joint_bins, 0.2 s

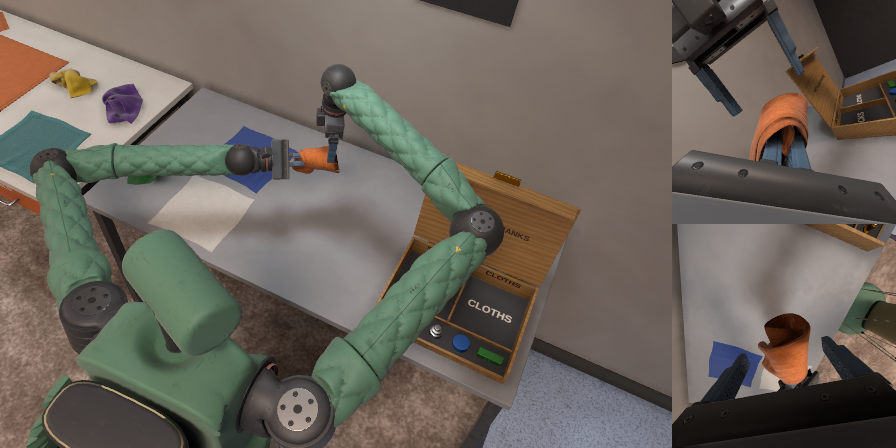R joints 103 24 -84 90 -75 99 -49, 789 27 1179, -3 6 -100, -89 -46 0, 100. L joints 83 56 -86 119 -160 0 -160, 769 64 1122, 46 -89 0, -63 -33 -70, 7. Torso joints 623. Base. Camera -274 -430 2258, 59 23 -78, 41 -91 4

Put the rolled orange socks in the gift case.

129 124 124 131 122 130 132 233 128 128 128 128 128 128 128 12 128 128 128 128
